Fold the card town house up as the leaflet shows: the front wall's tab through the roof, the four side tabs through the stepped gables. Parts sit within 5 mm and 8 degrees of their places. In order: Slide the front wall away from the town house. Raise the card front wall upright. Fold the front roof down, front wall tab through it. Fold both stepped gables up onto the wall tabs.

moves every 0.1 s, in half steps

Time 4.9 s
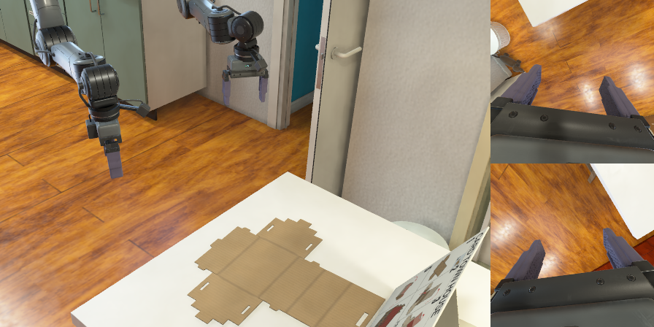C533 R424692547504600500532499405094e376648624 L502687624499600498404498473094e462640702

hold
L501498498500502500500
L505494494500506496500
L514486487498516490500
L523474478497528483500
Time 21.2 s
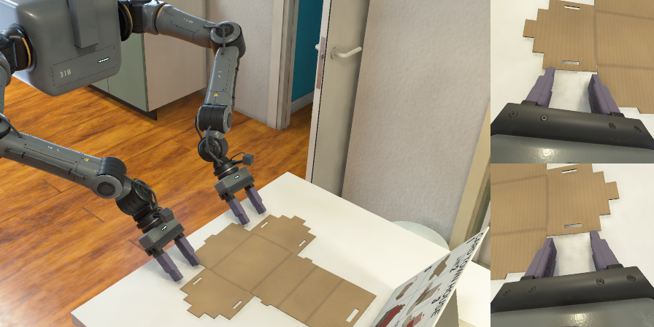C533 R471742510560569460445499417055e358665534 L511742563553569451432501427055e489657662

R448502557503502499500 L449502546499504502500
R448502559502502501500e463490490 L449504548501506503500
R448502559502502501500e465494493 L449502546
R448502557502502501500e464502495 L448502545501504503500
R448502557502502501500e467498494 L447502547501506503500
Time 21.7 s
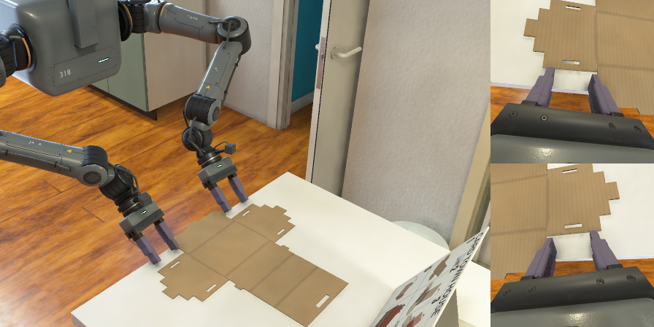C533 R456742524558569458442499419055e346665532 L499742575552569449430500429055e494656671

R450502558503502499500 L449502546
R448502557502502501500 L450502544502506501500
R450500553500502500500 L450500542e504498513
R462498543501502498500 L460500534499504502500e503494511
R475500532503502499500 L473498522
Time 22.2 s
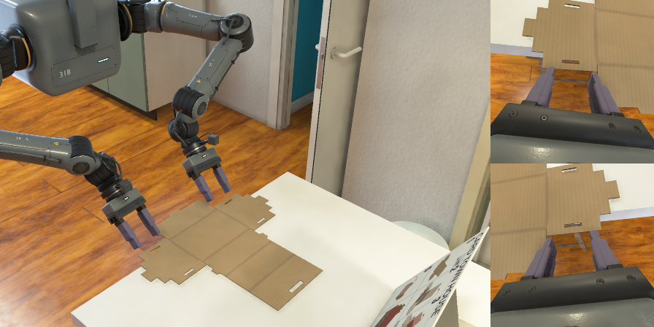C533 R442743538557569456439499420055e339665531 L486743588549569447426501432055e496655675

R488498519 L486498511
R498498508
hold
hold
R479492494507502486500 L519472521
R457484487513504471475 L537444542494498504500
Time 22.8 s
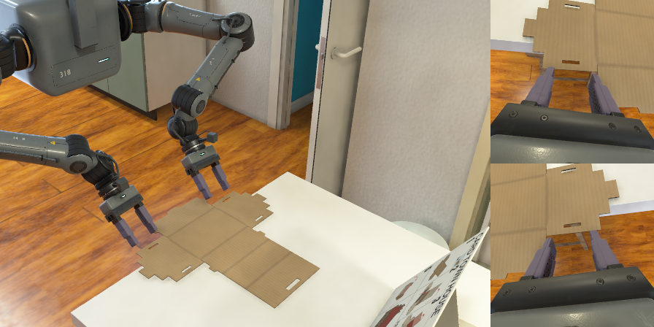C533 R440742539559568457439504421056e334665531 L487741591549569447426500432056e497654679

R462492494521506459500e387520514 L538432531479492514500
R483500507528506449500 L531430509467486526494
R494502508535506446500 L528428494461484532500
R495500509539502446500 L522430484458484537500
R495502511543498448500 L516436481458484542500e501500572
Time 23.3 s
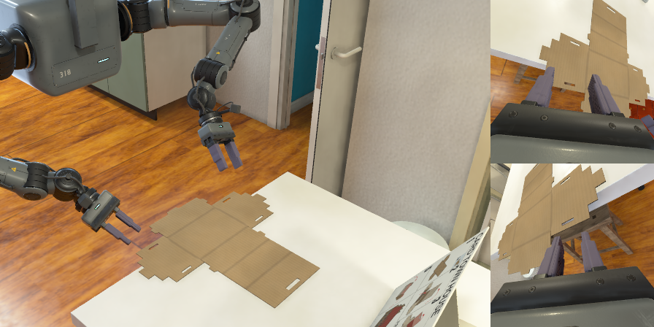C533 R434742540583547470447551432030e313672535 L495721593540563433440463429050e502649704

R495504513547496452500 L514438480459486544500
R496504516551490457500 L514438480463490546500
R496504516552488459500 L514440482466490548500
R496504516555486463500 L512440481469492552500
R498506517557482468500 L510444480473494553500
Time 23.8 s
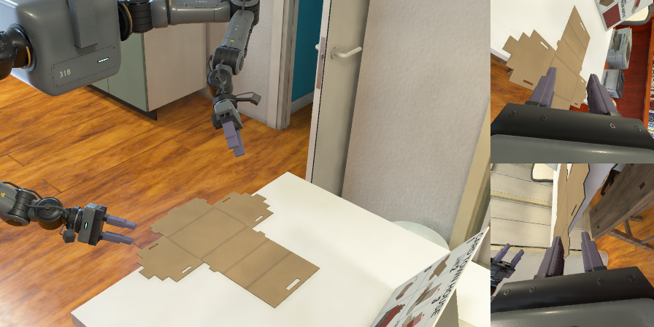C533 R433743544598518494481592466030e310679538 L498704588522552417476421444050e501651718

R508506515555480472500e527534505 L510444480476494555500
R516506517549478478500e538538504 L510444480478496556500
R525506513531486487500 L511444483481498555500e498498508
R530506507512496495500 L508448484485500555500
R523506503 L505464489490500537500
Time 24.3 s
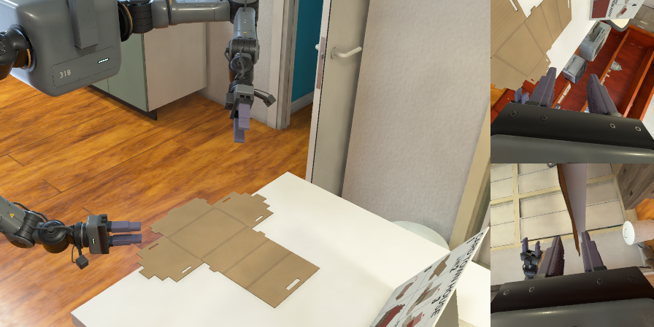C533 R438745548599500511500600500030e318688539 L501689583500541409524412460050e501652721

R509502500
L498500499499500502500
hold
R504500500500500500492
R529500504
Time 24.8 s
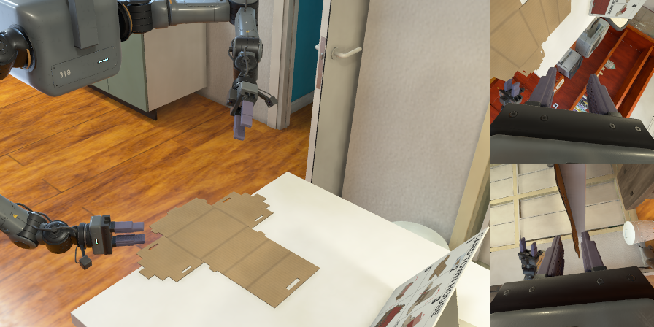C533 R439745548599500511500600500030e319688540 L501687582497539408530412462050e501652722

R560500510
R567500510
R554500508
R528500503500500500478
hold
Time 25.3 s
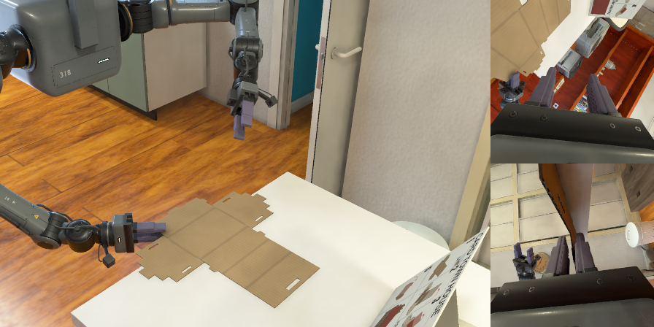C533 R453745550599499511501600500016e329693540 L501687582497539408530412462050e501652722

R500502500
R500500500 L500498500501500503500
R495490504491500491500 L503482495497500519500
R491478509481500479500 L505464489493502539500
R490472511476500472500 L506456488496504552500
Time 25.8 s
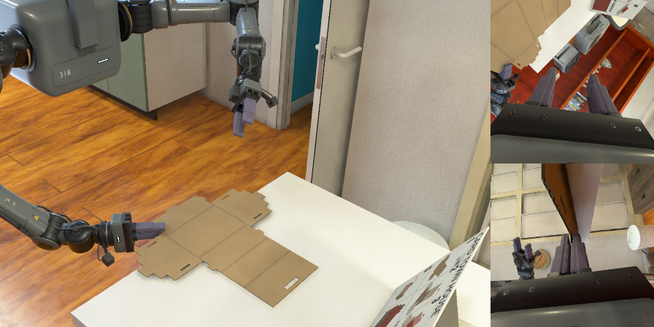C533 R452743550599495512505600495006e329694541 L502685581493537407538415463050e501652721

R489468508474500471500e512518511 L506452488498504553500
R489470508476500472500e514518512 L507452486499504554500
R491470509477500470500e516522513 L509456487502506553500
R491470509475500469500 L506456488505508552500
R491470509474500471500 L506454488505508552500
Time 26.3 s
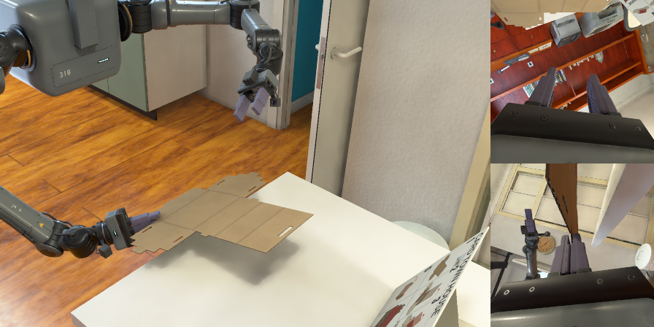C533 R449734553594470516534589470006e333699544 L504671577470528409576449459050e502653715

R490468506476500472500 L506454488507508553500
R492468507477500470500 L506456488509508552500
R492470507477500470500 L506456488513510549500
R494470508476500472500e509528522 L506456488516512548500
R492470507476500472500e502530526 L507454486516512548500
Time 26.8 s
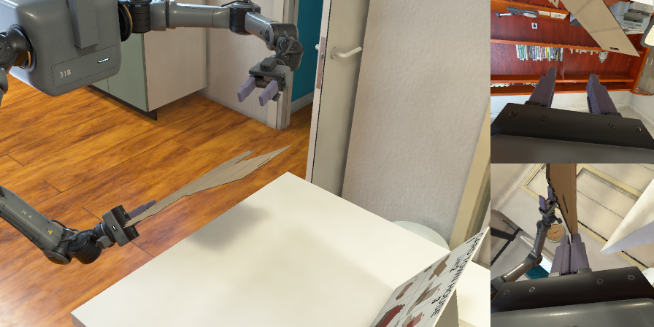C533 R447726555583451526555568451006e337706549 L505658574451518415586495449050e502654704

R491470504480500474500e506526523 L505458487518514548500
R494474504482500477500e508522520 L505458487521514547500
R496478503483500480500e507518517 L504458484522514545500
R496482503486500484500e506514514 L498464477520514540500
R496486503490500488500e505510512 L493472470516512531500
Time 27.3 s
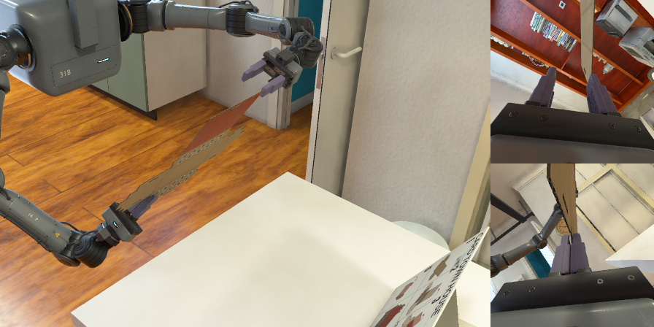C533 R445720556573441535566547442006e338712554 L507648570435509424573537442050e499649687

R497490501493500492500e503506508 L491484469509506518500
R500492500496500494500e502506505 L490498475504502506500
Re500504504 L494502486
hold
hold
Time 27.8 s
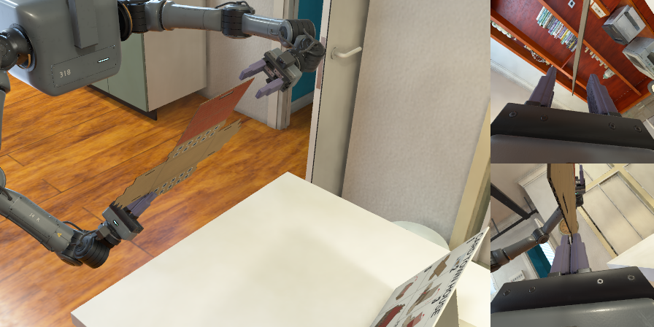C533 R445718557569439538569541440006e339713555 L505645564431506428565549442050e497647679

R500500500 L500500500
L498500499500500500480
L488504480502500501500
L474510459503500504500
L469510455503500504500
L474506467502500501460
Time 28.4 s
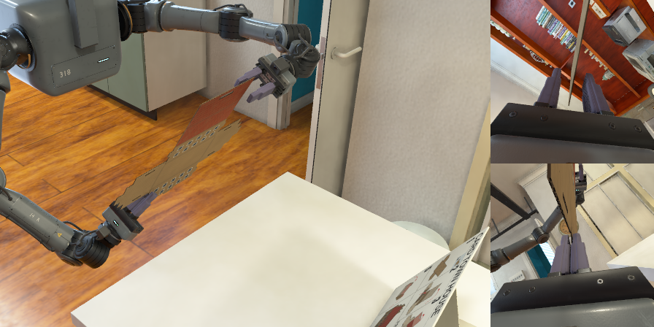C533 R445718557569439538569541440006e339713555 L500647557431506428564551443030e495648673

L484502483500500500470
hold
hold
hold
hold
R506524496512500513500 L492520507485498481500
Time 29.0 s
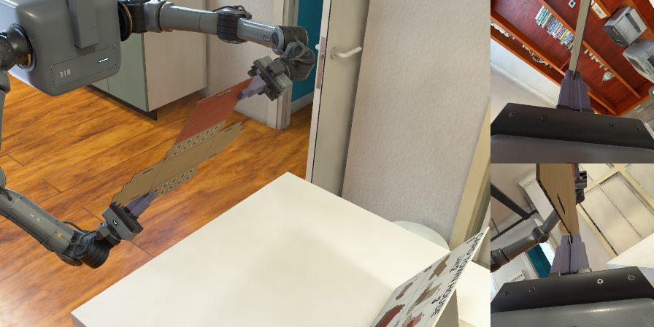C533 R445718557569439538569541440006e339713555 L498647555431506428564551443001e494648672

R512548490522500527500 L483540516469498464500
R510546494527500532500 L471548526463500458500
R507532495528502532500 L463546528464502457500
R508524493530502533500 L460554529465502455500e515526564
R508524493530500533500 L462568530466502458500e513526558
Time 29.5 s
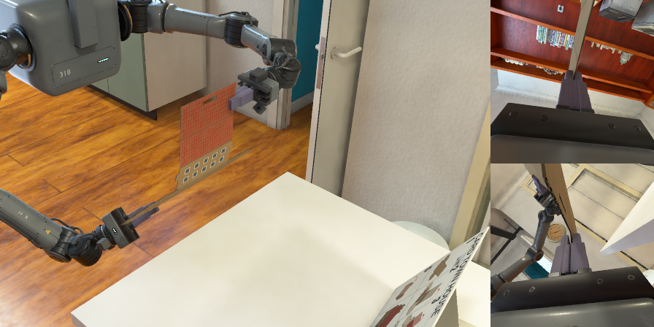C533 R447728555584451525554569452006e331709552 L492656561434506425575508435001e500658688

R509528496527500534500 L468578527470502462500e506526546
R509530496527500534500 L477584519474502467500
R508528493528500532500 L485586512478502473500
R509528491528500532500 L488588510482500477500
R509528491527500532500 L490588506483500480500
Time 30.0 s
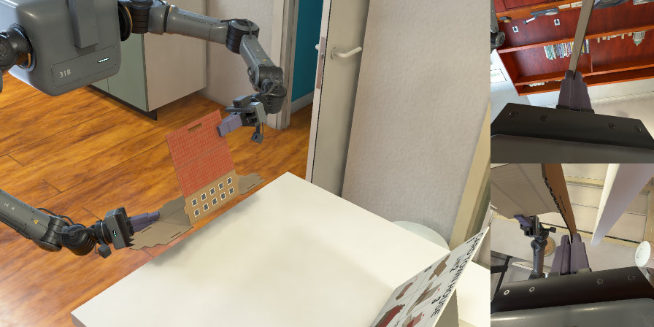C533 R449736553596477514525594478006e324702547 L485681567436506423570465438001e500666696

R509526491527500532500 L493588505485500481500
R509524491530500533500 L493582505488500485500
R509520491533500537500 L495578506488500487500
R508514493534500540500e490456475 L496562503493502492500
R507506495534500542500 L501542498497500496500
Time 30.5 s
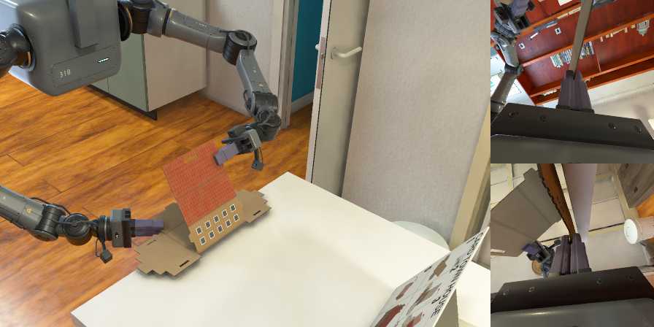C533 R451742551599503511496600504006e320694542 L484701568437506423565449443001e498675695

R507498495538500544500 L505522496
R504494497538498544500 L505510494504500502500
R504492497536498543500 L506504492506500505500
R504490497538498544500 L509502491508500506500
R504490497538498544500 L512498490510500507500
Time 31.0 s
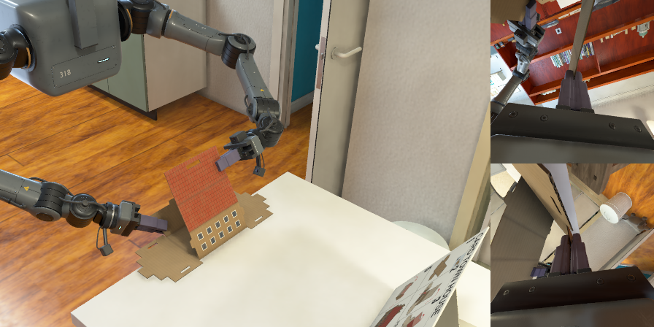C533 R453741549589540520455580541006e321682537 L485705567436506423565451442001e497676693

R505490496538498544500 L513496488509498509500
R506492496538498544500e553468484 L513496488509498509500
R507494495538498544500 L513498488510498507500
R508494493537500546500 L514496489508498506500
R510496494535500545500 L514498491
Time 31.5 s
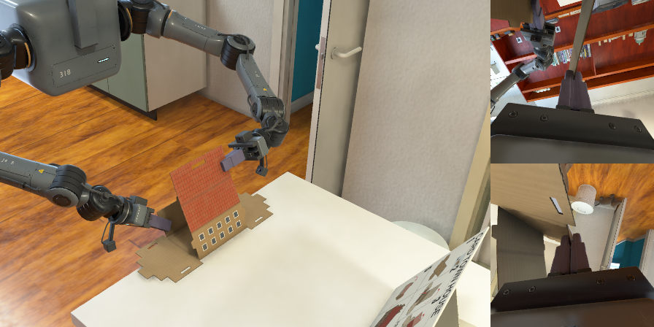C533 R455738547568562540431536562006e335675533 L488702563436506424569460439001e497676689

R510498494536498543500 L511500492501498498500
R510500494535498541500 L507502495494498490500
R506500496525500531500 L499510502481498477500
R504500502512500515500 L493518510470500462500
R501502503504500506500 L487524512466500458500
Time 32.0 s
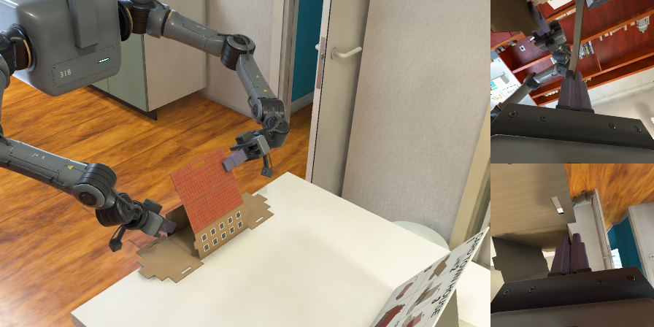C533 R457737546549567556425498567006e354671534 L489703563436505423563446444001e497675689

L488528510464498457500
L489528508464496457500e503500508
R499502502 L493526505464498457500e501498503
L495522504464498457500
L496520503464498457500
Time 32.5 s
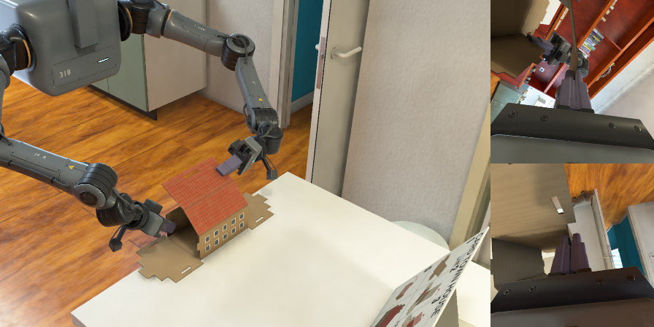C533 R457738546548567557426497567006e355670534 L486709566438502422529408474001e497677690

L497518501462498456500
L499518502462496456500
L500518500464498457500
L501516498464498457500
L502516496463498458500
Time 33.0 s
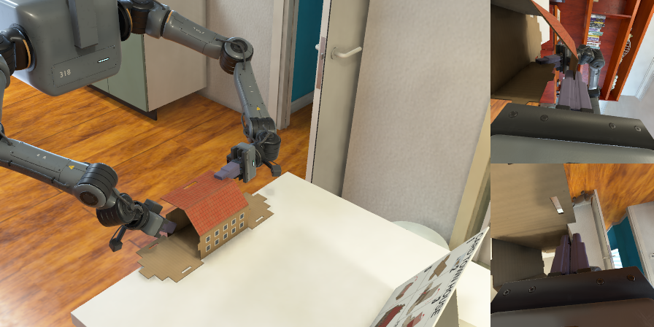C533 R457738546548567557425497567006e355671534 L486714566438500421493400506001e496679688

L502516496465498462500
L502510496479498476500
hold
L500500500498500499500
hold
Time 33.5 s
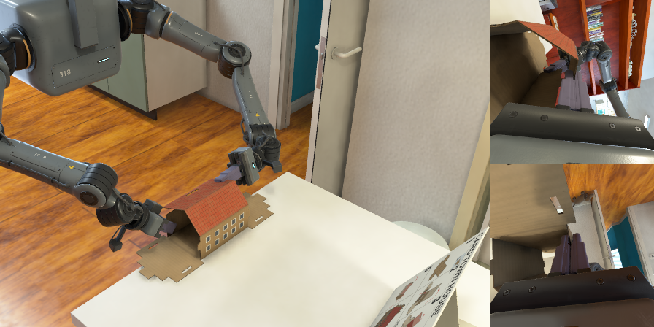C533 R457738546548567557425497567006e355670534 L486716566438497421471408526001e494681685

hold
R500502500504498505500 L498504499496498494500
R500504500506498505500 L498510499492498489500
R502504501504500505500 L498512499490500488500
L497512501490500488500
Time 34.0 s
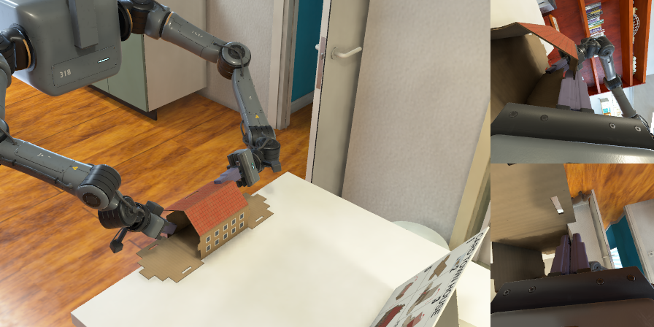C533 R457738546546567559425493566006e358670535 L486718566438497421465411530001e494682685

R499500502 L497512501490498488500
L497510501492498489500
L498510499491500491500
L498508499493500492500
L498506499
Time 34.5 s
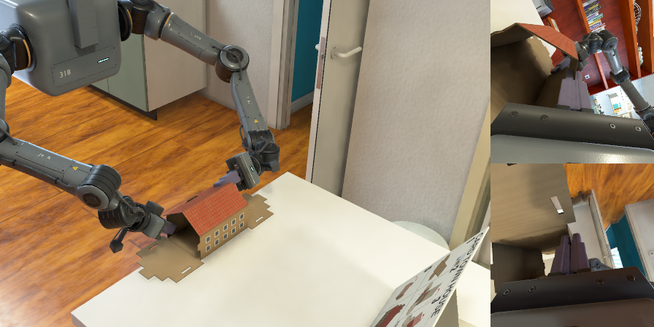C533 R457738546546567559426493566006e358670535 L486720566438496422458417537001e493684683

L498504499
hold
hold
R501500503502500501512 L500504500500498500515
hold
hold
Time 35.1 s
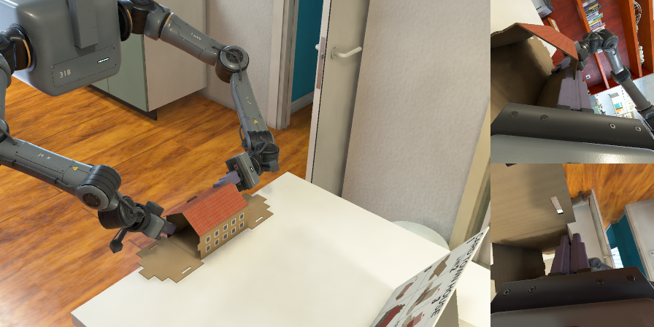C533 R457738545546567559426493567006e358670535 L485721566438496422457418538001e493684683

hold
L499500497
hold
R489486483497498496500 L513500518
R469460459494496490500 L539502551
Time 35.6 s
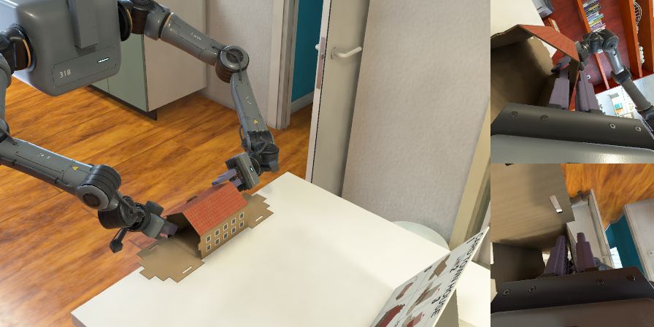C533 R457738546546566559425493566018e357670535 L486721566438496421457418538015e493684685

R461456449479492476482 L551504576500500500484
R466474456458484458500 L546502586
R471494469445478449500e400492489 L532506577500490491500
R477500475436478449500 L524514555502472474500
R480502474431478456500 L518518534503460463500e526418563
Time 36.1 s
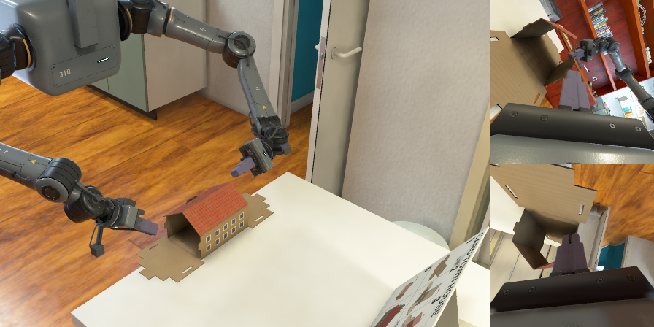C533 R447731534563566540423546545000e333666531 L497723587447502415446423532000e499676703

R480506474427478463500 L518522523508456462500e517428558
R479506476425478471500 L517522515514456460500e506456564
R478506477422478478500 L516522513518458460500e500470556
R478508477420478486500 L516522513522458462500e498482544
R479508476419478492500 L516522513526458462500e497492532
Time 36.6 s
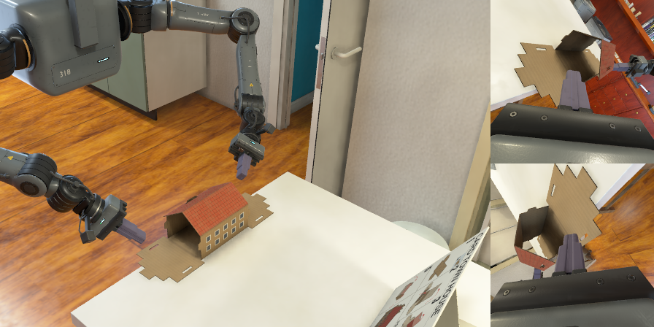C533 R441733527575566506436574480000e318664533 L502729592491527404415448494000e501664718

R477506475417478500500 L517522515530460464500e500486513
R476510477419480510500 L516522517534460468500
R479512476419480517500 L516524517538460474500
R478514473422480525500 L518528518542460479500
R486524470434482529500 L517532515542464483500
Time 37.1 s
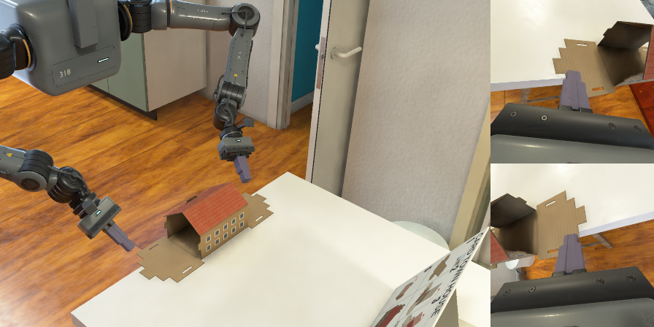C533 R436735521571565473440535428000e315664533 L506735596531551420414480454000e501660715

R505536469450486524500 L517536506538470488500
R514540473470492514500 L516536499526478493500
R514532482487496507500 L511530492512488499500
R511520492 L506522492
hold
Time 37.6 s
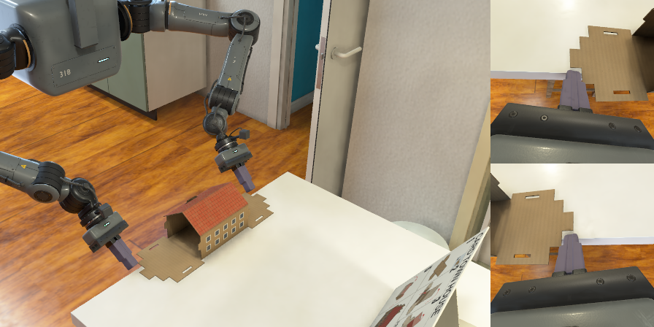C533 R437744514564564458445499416000e322667532 L509744596550564441424500435000e501661702

L501502498500500500500
R500500500
hold
R504500500 L500500496
R513500502e515494497 L501500489500498500500
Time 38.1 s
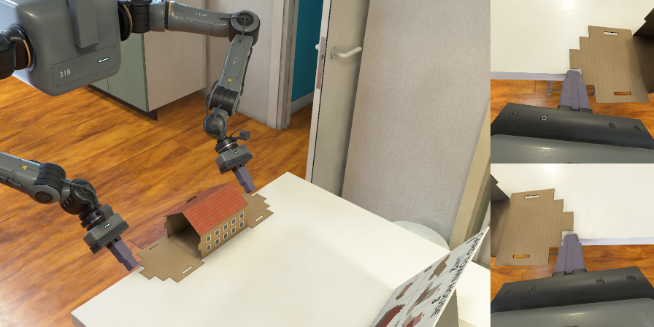C533 R438744514564564458445500416000e323668532 L509744596550564441424500435000e501661701

R514500503 L500498487
R510498503 L499496488
R508496502 L499496493
R510490498 L504492493
R514478494 L508480488
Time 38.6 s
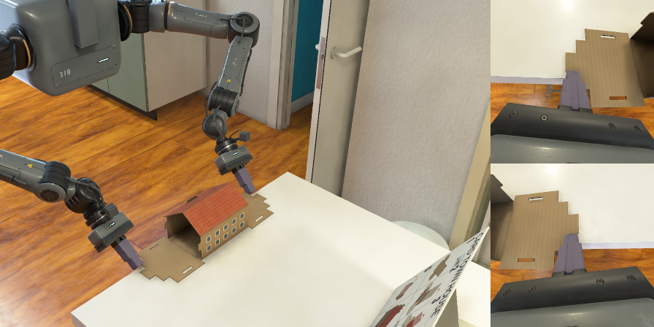C533 R440743515564564458445499417000e326667532 L510743593550564442425500434000e501661699

R520468492 L511468483
R526456493 L510456476e502476487
R533446497 L507446468
R544440502 L505438455
R553438511 L499438445
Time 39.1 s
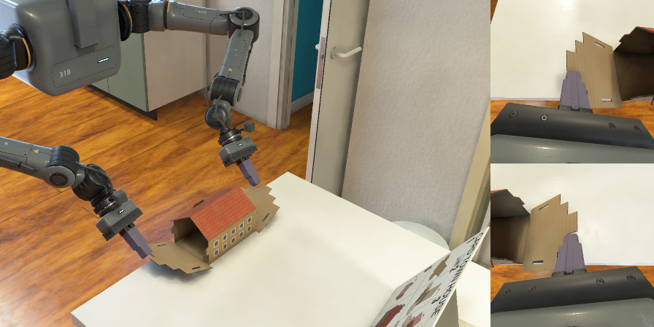C533 R447733513564564457445499417000e331663531 L512733588551564442425500434000e501656695

R559440521 L489442438
R560448533 L476450436
R553462541 L467462442
R543476544502498501500 L463474450
R534484540e543490504 L465484459e483490453
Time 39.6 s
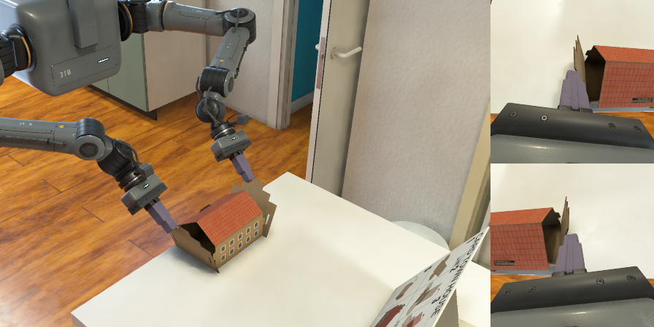C533 R462718521564564458445500416000e345659531 L506718571550564442424500435000e498652680

R527490532e536490505 L472492468
R521494524 L479496476
R516498517 L486498484
R510498512 L489500490
R507500508 L493500492
